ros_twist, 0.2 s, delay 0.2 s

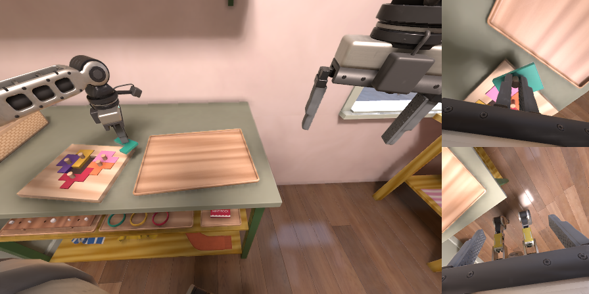R 391 -99 1093, 0 0 -100, 0 -100 0, 110. L 418 458 909, 2 3 -100, -69 -73 -3, 13. Base. Camera 119 26 1251, 70 23 -68, 31 -95 0

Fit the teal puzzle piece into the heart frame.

right_twist: {linear: {x: 0.000, y: 0.000, z: 0.000}, angular: {x: 0.00, y: 0.00, z: 0.00}}
right_gripper: {position: 0.110}
left_twist: {linear: {x: -0.114, y: 0.132, z: -0.003}, angular: {x: 0.06, y: 0.05, z: -1.31}}
left_gripper: {position: 0.010}
cmd_vel: {linear: {x: 0.000, y: 0.000}, angular: {z: 0.00}}
